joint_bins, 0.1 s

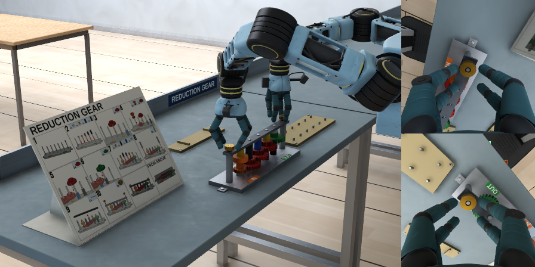R joints 98 26 -102 91 97 -82 -69, 488 -74 126, 0 0 -100, -68 73 0, 33, tips 18 -24 131, 19 25 131, -19 23 131, -19 -24 131. L joints -53 142 40 102 -64 63 68, 480 213 125, 0 0 -100, 92 38 0, 32, tips 19 24 131, 19 -24 131, -19 -24 131, -19 24 131. Torso joints 707. Base. Camera -384 1598 733, 54 -77 -34, -82 -57 0

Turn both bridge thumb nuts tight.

127 129 129 131 127 128 86 75 128 128 128 128 128 128 128 128 128 128 128 128 128 127 127 126 129 128 168 73 128 128 128 128 128 128 128 128 128 128 128 128 128 128 128 128
